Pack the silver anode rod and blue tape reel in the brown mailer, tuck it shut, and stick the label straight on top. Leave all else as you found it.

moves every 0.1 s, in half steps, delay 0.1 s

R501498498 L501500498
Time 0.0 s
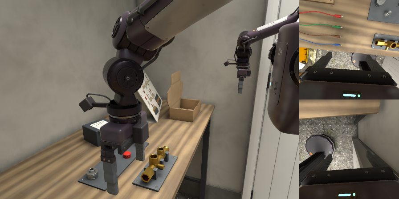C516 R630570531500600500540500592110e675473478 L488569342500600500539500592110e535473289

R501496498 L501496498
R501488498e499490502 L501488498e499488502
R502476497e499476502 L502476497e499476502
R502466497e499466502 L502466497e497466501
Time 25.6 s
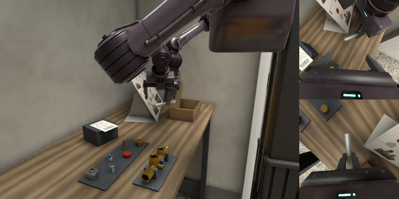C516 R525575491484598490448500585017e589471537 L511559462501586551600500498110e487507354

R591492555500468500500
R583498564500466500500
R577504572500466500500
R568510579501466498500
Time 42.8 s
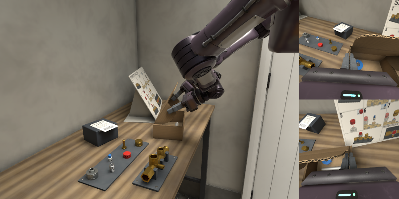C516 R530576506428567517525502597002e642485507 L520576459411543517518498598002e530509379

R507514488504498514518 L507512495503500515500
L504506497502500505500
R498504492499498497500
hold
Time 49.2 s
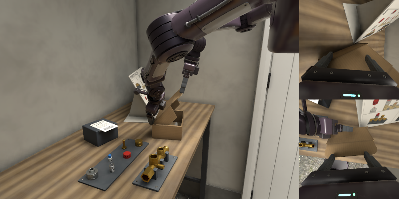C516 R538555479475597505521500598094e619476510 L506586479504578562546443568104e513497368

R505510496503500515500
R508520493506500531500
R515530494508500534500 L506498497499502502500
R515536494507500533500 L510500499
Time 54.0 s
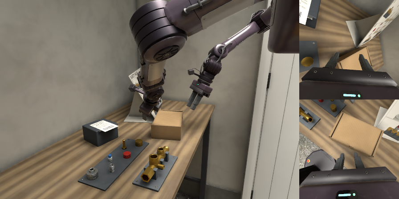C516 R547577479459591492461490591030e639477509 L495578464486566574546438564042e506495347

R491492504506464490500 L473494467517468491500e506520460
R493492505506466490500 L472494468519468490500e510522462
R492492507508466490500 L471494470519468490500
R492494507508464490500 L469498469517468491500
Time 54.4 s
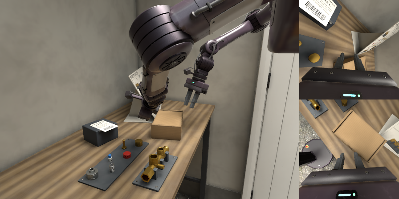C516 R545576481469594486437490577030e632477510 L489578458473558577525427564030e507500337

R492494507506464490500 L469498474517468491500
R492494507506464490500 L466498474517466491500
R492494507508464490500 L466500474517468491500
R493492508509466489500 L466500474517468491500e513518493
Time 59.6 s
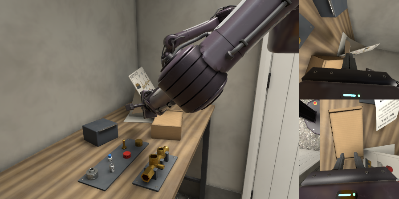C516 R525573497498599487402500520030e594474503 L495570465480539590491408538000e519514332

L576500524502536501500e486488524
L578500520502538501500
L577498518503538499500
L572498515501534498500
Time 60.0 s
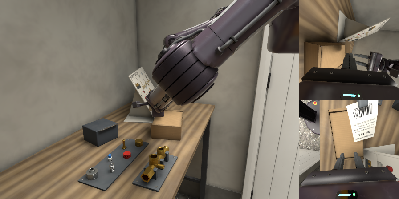C516 R525573497498599487402500520030e594474503 L511571470506537593502407537000e517512337

L560500511500528500500
L535500503500516500500
L512498500
hold
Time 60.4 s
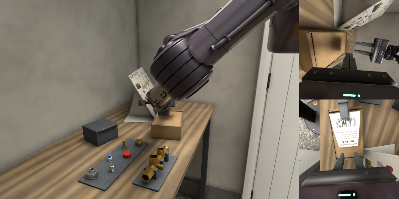C516 R525573497498599487402500520030e594474503 L520571472518537591507407537000e516512340

hold
hold
hold
L502498497
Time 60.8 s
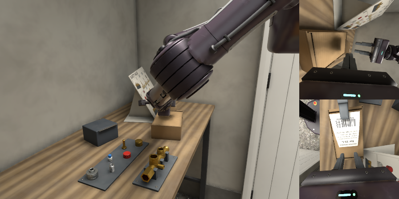C516 R525573497498599487402500520030e594474503 L520571472518537591507407537000e516512340

hold
hold
hold
L505514512502500501500
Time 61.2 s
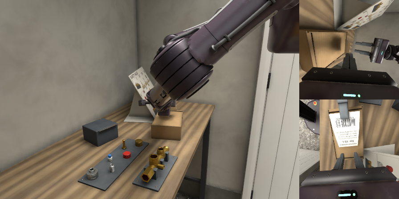C516 R525573497498599487402500520030e594474503 L520571472518537591507407537000e516512339

L508532523
L507540516
L502540501499500502500
L499538490e508504518
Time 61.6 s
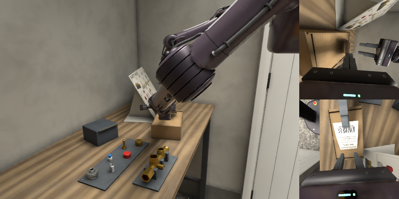C516 R525573498498599487402500520030e594474503 L520579475518537591507407537000e519515345

L499530486
L498526487
R500502496 L500522491
R500518491 L501512494
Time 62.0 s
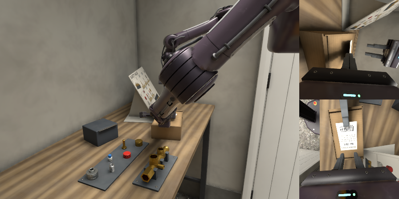C516 R524573497498599487402500520030e594474503 L520585473518537591508407536000e521516347

R502540485
R500558479
R499562477502498501500
R499550481
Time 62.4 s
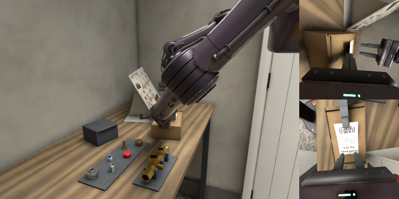C516 R524585494498599487402500520030e591480500 L520586473518537591508407537000e521516347

R500532488
R501520494
R502514497 L501496498500500500513
R503506499 L501494498
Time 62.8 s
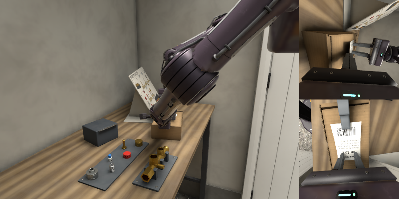C516 R524590492498599487402500520030e590483498 L520586473518537591508407537000e521516347

L501494498
R503504499500500500500
L501496494
L497492480
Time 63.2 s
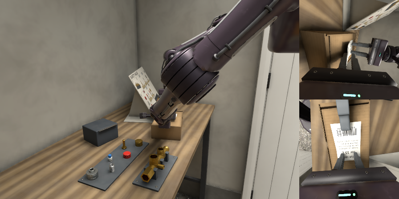C516 R524590492497599487402499519030e590483498 L520585473518537591508407537013e521516347

L495490468
L494496469
L496508479
L499516490
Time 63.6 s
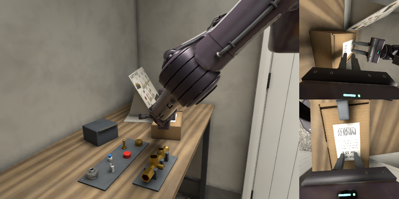C516 R524590492497599487402499519030e590483498 L519585467518537591508407537013e520516342

R502502497 L502520497
R500502479 L503512499
R495502460 L501504498
R492502445
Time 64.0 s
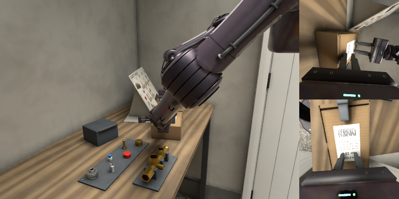C516 R523590489497599488402499520030e590483498 L519587467518537591508407536012e521517342

R491502442
R492502441 L501504498
R493502443
R493502446
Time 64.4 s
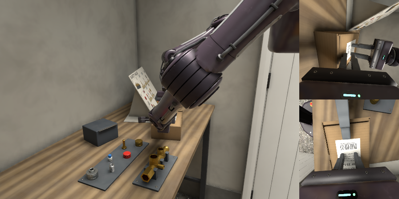C516 R521590479497599488402499520030e587485496 L519587467518537591508407536012e521517342

R492502452
R496502466
hold
hold
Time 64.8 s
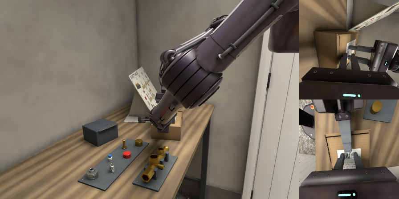C516 R520590473497599488402499520030e586486494 L519587467518537591508407536012e521517342

hold
R503480504498500499520 L497480480
R505456516e506472515 L495454460500500500538
R509434537e516458525 L490428444e468462430
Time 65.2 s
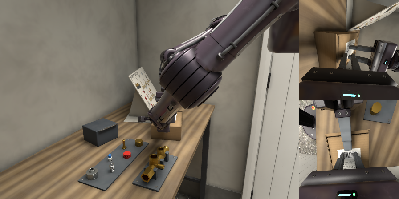C516 R520585476497599487402500520030e587483496 L518581462518537591507407536013e519515336

R515426552 L490420435
R517426560 L490430440
R515430559 L494450453
R511442550 L497474476
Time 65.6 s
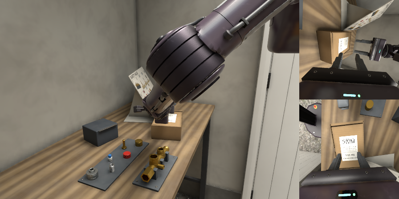C516 R523571487497599487402500520050e593474502 L516569451518537591508407536050e514506321

R509458537 L499492493
R505478519
hold
hold
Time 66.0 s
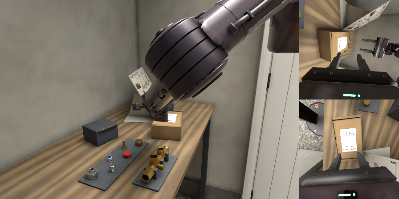C516 R524565492497599487402500520050e596471504 L515568450518537591508407536050e514506320

L502498497
R503498499
hold
R503500499
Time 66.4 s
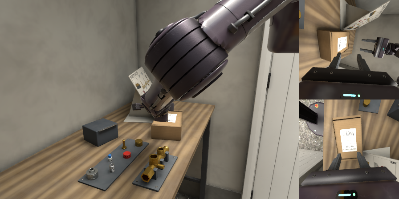C516 R524565492497599487402500520050e596471504 L515568450518537591508407536050e514506319

hold
hold
hold
hold
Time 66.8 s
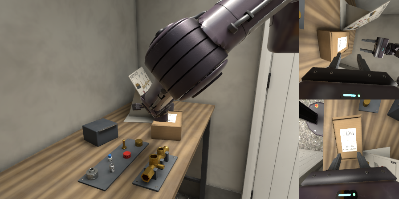C516 R524565492497599487402500520050e596471504 L515568450518537591508407536050e514506319

hold
hold
hold
hold
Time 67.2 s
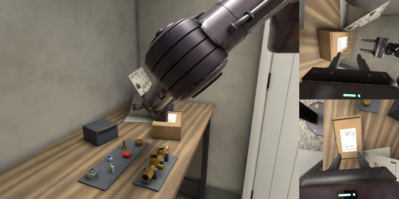C516 R524565492497599487402500520050e596471504 L515568450518537591508407536050e514506319

hold
hold
hold
hold
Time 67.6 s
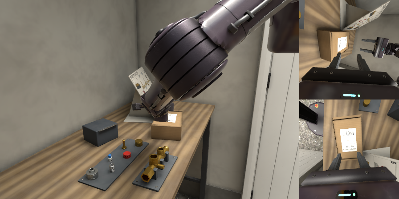C516 R524565492497599487402500520050e596471504 L515568450518537591508407536050e514506319

done
